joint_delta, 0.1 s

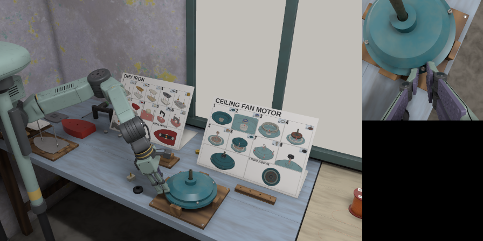R joints 47 104 96 94 96 76 -66, 216 -620 856, 11 -33 -94, -97 -22 -4, 14. Torso joints 619. Base. Camera -563 -962 1569, 83 29 -47, 32 -95 -2

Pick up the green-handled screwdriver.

R484521477515477518515530 B500500500
